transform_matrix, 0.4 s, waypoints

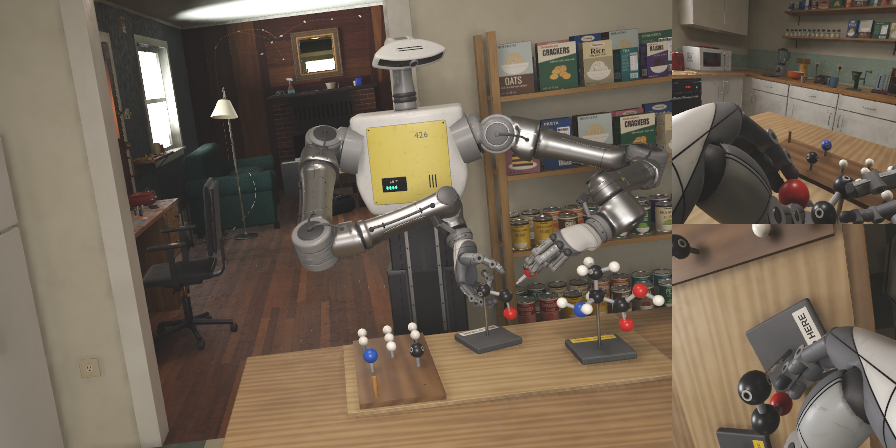R 465 195 135, 67 70 -24, 2 -34 -94, 60, tips 12 13 134, 26 89 136, 7 89 136, -11 43 71. L 501 287 180, -14 -72 -68, -86 43 -29, 20, tips 16 -32 134, 25 -69 135, 7 -68 135, -11 -46 60. Base. Camera 2174 164 648, -97 -18 -19, -16 98 -12
right matrix: 0.738 0.024 0.674 0.465 -0.628 -0.339 0.700 0.195 0.246 -0.940 -0.235 0.135; gripper: 0.060; thumb: 0.012 0.013 0.134; index: 0.026 0.089 0.136; middle: 0.007 0.089 0.136; ring: -0.011 0.043 0.071
left matrix: -0.499 -0.856 -0.139 0.501 -0.539 0.432 -0.723 0.287 0.678 -0.285 -0.677 0.180; gripper: 0.020; thumb: 0.016 -0.032 0.134; index: 0.025 -0.069 0.135; middle: 0.007 -0.068 0.135; ring: -0.011 -0.046 0.060
base: 0.000 0.000 0.000

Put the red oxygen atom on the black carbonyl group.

right matrix: 0.731 0.006 0.682 0.466 -0.645 -0.318 0.694 0.199 0.221 -0.948 -0.229 0.133
left matrix: -0.522 -0.845 -0.119 0.500 -0.543 0.436 -0.718 0.291 0.658 -0.310 -0.686 0.178; gripper: 0.005; thumb: 0.014 -0.045 0.130; index: 0.025 -0.062 0.134; middle: 0.007 -0.063 0.133; ring: -0.011 -0.046 0.061
